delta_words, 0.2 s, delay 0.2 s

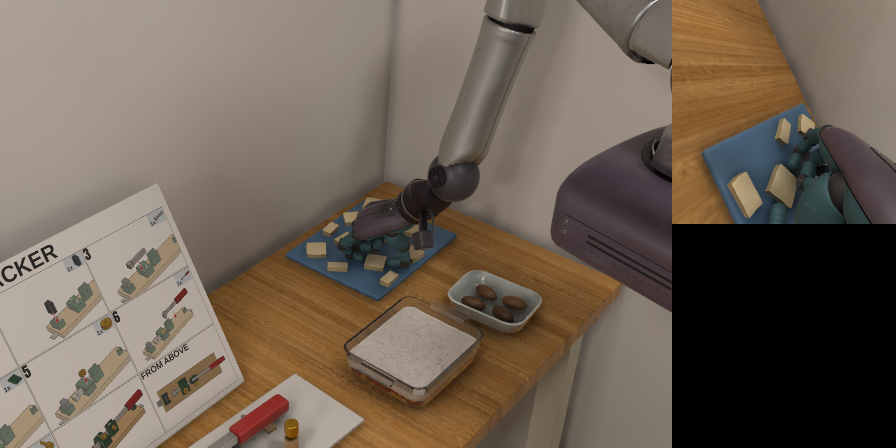R 91 928 1291, 5 97 23, -98 0 22, 23, tips 17 20 106, 16 73 108, 6 43 74, -10 40 66, -21 39 60. Camera 935, 2 55 83, 100 -3 0

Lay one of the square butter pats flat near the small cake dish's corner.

R left 1 up 2 near 1 tipaway 0 close 4t500505500i500496501m500500500l500500500
